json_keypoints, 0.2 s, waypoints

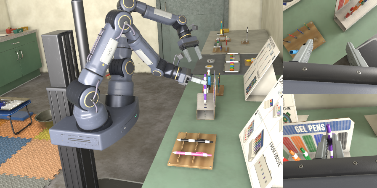R 504 153 169, 93 15 -34, 16 -99 0, 10. L 411 415 214, 43 -31 -85, -57 -82 0, 70. Base. Camera 734 -1238 640, -35 87 -34, 94 34 -8
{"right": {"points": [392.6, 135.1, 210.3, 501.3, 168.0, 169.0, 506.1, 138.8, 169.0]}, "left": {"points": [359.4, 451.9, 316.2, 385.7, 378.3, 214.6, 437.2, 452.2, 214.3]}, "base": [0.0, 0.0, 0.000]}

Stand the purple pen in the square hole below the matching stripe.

{"right": {"points": [392.6, 133.7, 209.9, 501.5, 165.5, 168.8, 505.9, 139.2, 168.7]}, "left": {"points": [359.2, 451.6, 316.3, 385.6, 378.1, 214.7, 437.0, 451.9, 214.5]}}
